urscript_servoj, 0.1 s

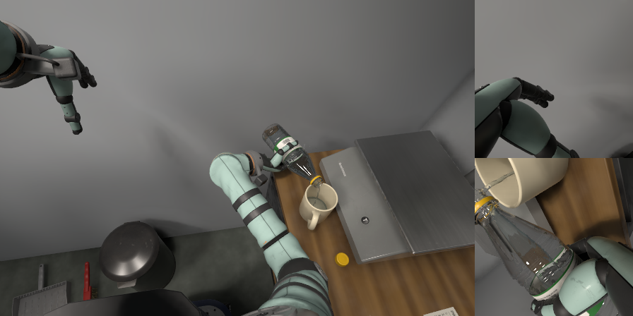R joints 19 23 -20 93 91 122 39, 463 -425 127, 34 -87 35, 6 -35 -94, 36, tips 11 14 104, 18 62 105, 4 62 105. L joints 131 42 -89 112 118 -94 126, 405 -23 404, 0 0 -100, -100 0 0, 81, tips 13 10 103, 18 -89 104, 3 -90 105. Torso joints 292. Camera 82 -214 681, 56 -8 -83, -14 -99 0
servoj([0.3285, 0.4092, -0.3507, 1.6252, 1.5826, 2.1300, 0.6721]) # right
rq_move(141) # right
set_thumb([0.011, 0.014, 0.104]) # right
set_index([0.018, 0.062, 0.105]) # right
set_middle([0.004, 0.062, 0.105]) # right
servoj([2.2947, 0.7410, -1.5490, 1.9508, 2.0614, -1.6341, 2.1990]) # left
rq_move(0) # left
set_thumb([0.013, 0.010, 0.103]) # left
set_index([0.018, -0.089, 0.104]) # left
set_middle([0.003, -0.090, 0.105]) # left
set_torso([0.292])

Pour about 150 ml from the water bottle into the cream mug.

servoj([0.3276, 0.4119, -0.3450, 1.6405, 1.5923, 2.1275, 0.6862]) # right
rq_move(189) # right
set_thumb([0.015, 0.039, 0.098]) # right
set_index([0.017, 0.043, 0.100]) # right
set_middle([0.004, 0.050, 0.102]) # right
servoj([2.2949, 0.7418, -1.5490, 1.9521, 2.0612, -1.6340, 2.1996]) # left
